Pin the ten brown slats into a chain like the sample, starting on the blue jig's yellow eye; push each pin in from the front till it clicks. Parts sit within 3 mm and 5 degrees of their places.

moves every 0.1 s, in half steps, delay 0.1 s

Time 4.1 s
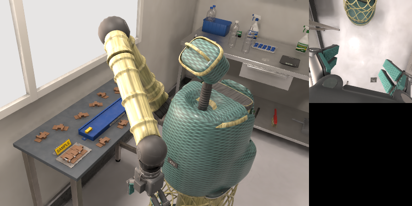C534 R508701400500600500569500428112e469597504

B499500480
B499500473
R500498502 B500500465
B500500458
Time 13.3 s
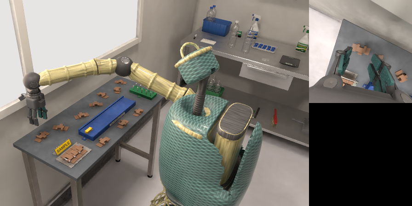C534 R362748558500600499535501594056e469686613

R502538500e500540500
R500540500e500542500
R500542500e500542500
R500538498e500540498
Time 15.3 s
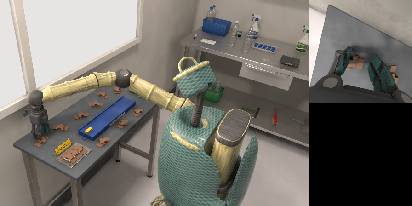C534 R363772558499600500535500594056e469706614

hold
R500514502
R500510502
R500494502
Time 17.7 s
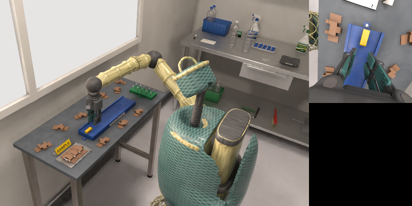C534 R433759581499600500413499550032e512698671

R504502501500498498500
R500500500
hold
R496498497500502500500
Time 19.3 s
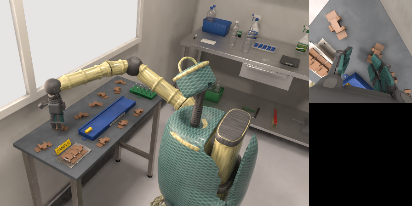C534 R382757564501600500498500600056e482695634

R410508469501552504500
R425510473502544502500
R456508485502526502500
hold
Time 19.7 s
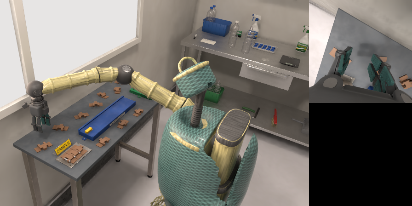C534 R364758558501600500533499594056e471699614

hold
R502498500500500502500
R501502496
R504504488500506500500
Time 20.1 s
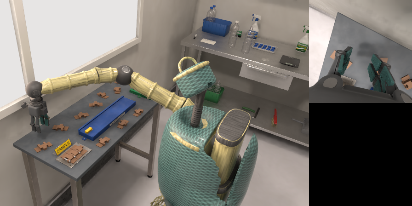C534 R363759558500600500534500594056e471700612

R509506479500512500500
R517510464500520500500
R523514451500528500500
R524516447500530500500
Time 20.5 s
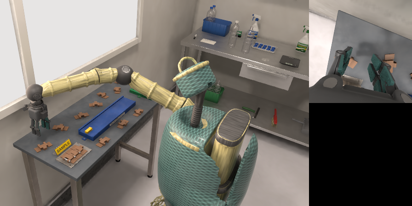C534 R366760552500600501545500589056e471699611

R524516447500530500500
R521514455498526500500
R517510464498522500500
R512506475500514500500
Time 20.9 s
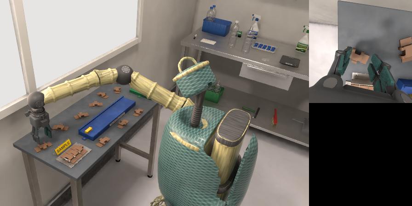C534 R371764541500600500563500577056e470697608

R507504483500508500500
hold
hold
hold
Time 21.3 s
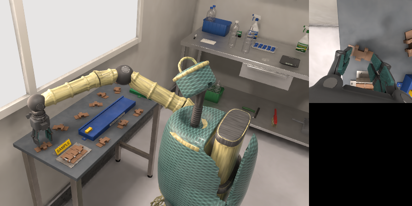C534 R372765538500600500568500574056e470696607

hold
R500508498
R498518498500502500500
R498530498
R496536499500502500500
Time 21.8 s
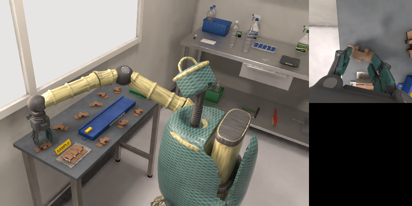C534 R372767538500600500568500573056e470697607

R498528500500502500500
R498518500500502500476
hold
hold
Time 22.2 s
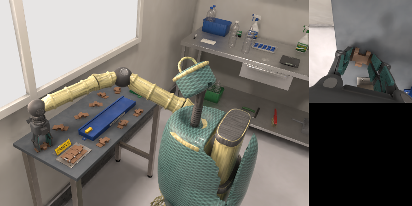C534 R371773538500600500569500572055e469700607

hold
R500498500
R500482500
R502462500
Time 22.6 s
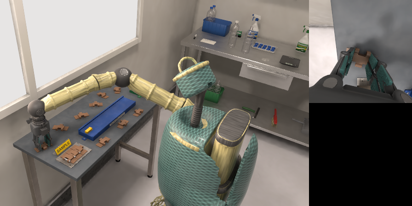C534 R371773538500600500569500572041e469700607

R506442501500498500500
R509434505500492500500
R522444515500480500500
R539462526500468498500
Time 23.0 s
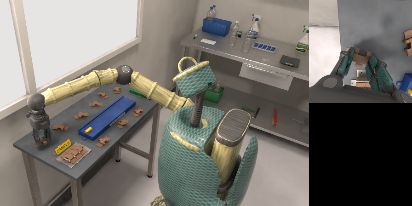C534 R372762538500600500567500574041e471695607

R555480538500456498500
R566490546500446500500
R571496551500440500500
R573500551500438498500
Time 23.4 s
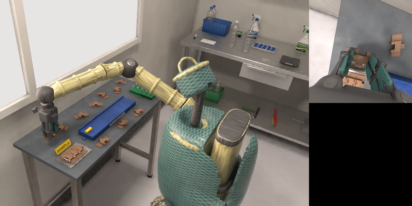C534 R384756546499600501540500592041e478690621

R573502551501438496500
R573500551500438498500
R573500551500438498500
R573500553500438498500
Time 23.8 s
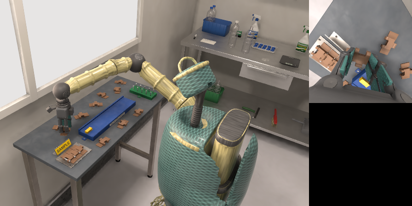C534 R398756556499600500500500600041e487690639

R573500551500438498500
R573500551500438498500e550522574
R573500551500438498500e551526570
R571504551500440498500
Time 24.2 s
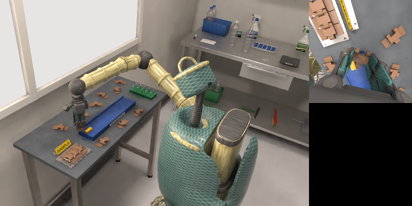C534 R416756568499600500449499586041e499693656

R566508546500444498500
R559512539500450498500
R542516528500464498500
R527516520500476498500
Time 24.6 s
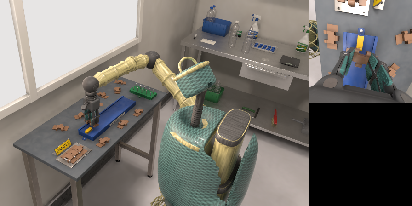C534 R431757578499600500418499557041e510698669

R513508510
hold
R500500498502500500500
hold
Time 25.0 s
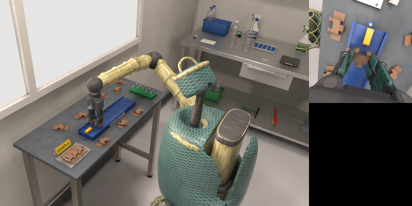C534 R434759581500600500412500548041e513700672

hold
R498508498
R498516498
R496520497
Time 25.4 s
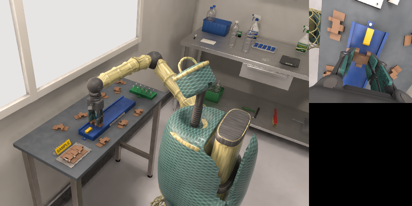C534 R434760581500600500412500548041e513700672

R496518497
R494514499
R492510501
R494510501
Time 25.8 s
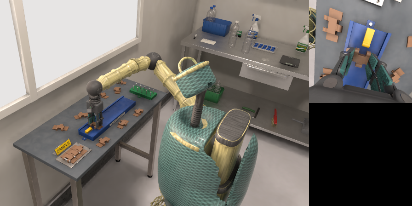C534 R433764581500600500412500548041e511702672

R496510497
R497506495
R497504492
R496504487e489506494
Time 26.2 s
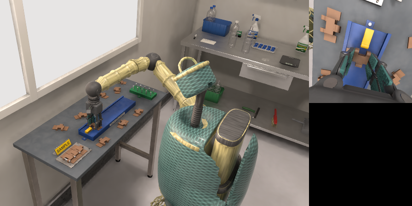C534 R433765580500600500412500548041e511703671

R494504487
R495504491
hold
hold
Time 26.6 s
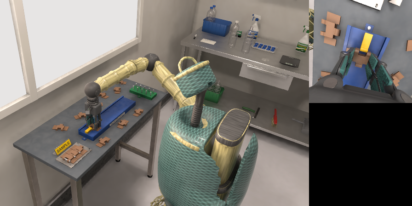C534 R432765578500600500412500548041e509703670

R495504493
R492504487
R494504489
R497504493500500500512
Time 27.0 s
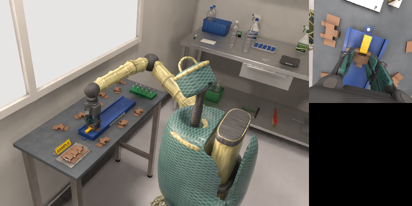C534 R431765577500600500412500548041e507703669

hold
hold
hold
R500496500
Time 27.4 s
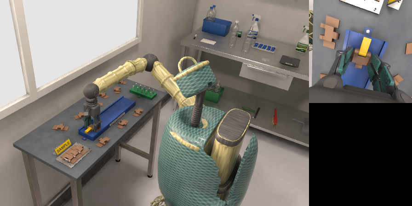C534 R430766576501600500412501548054e507703669

R500480500
R502464502502500500500
R508454515504502499500
R515454535509506495490
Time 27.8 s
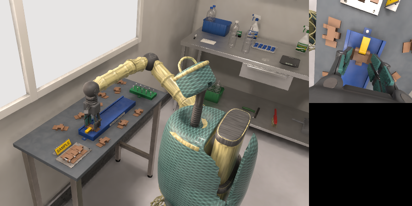C534 R431762577500600500412500548054e507701668

R525466562516510490500
R534482586522514487500e534478515
R538492600525516483500
R541498605525518481500
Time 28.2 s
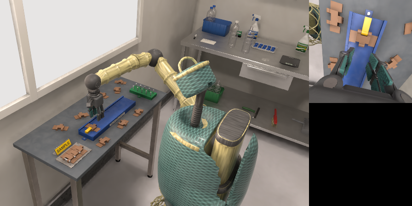C534 R435755587505599509415500553043e514695671

R543496607527518482500
R543496605527518480500
R543496607525518477500e541444496
R543498607524518477500e547402470
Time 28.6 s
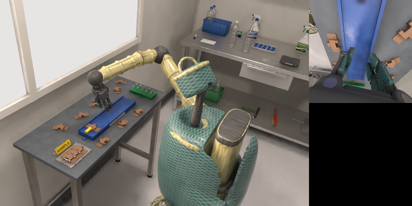C534 R445754613523594527424500565044e523690675

R543494605524518477500e543386452
R543494607524518477500e532386436
R541496607524518477500e519394422
R543496607522518475500e505404412
